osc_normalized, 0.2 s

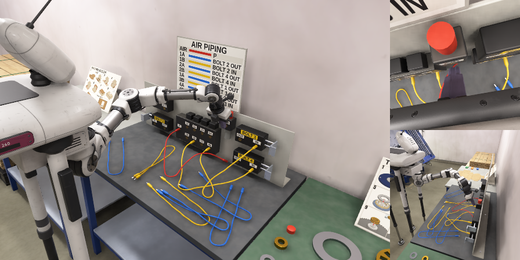R 897 -168 1097, 50 0 -87, -1 -100 -1, 0. Base. Camera -150 -853 1705, 69 57 -46, 65 -76 4

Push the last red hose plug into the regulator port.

[-0.038, -0.001, 0.000, 0.000, 0.003, -0.002, 0.82, 0.000, 0.000, 0.000]
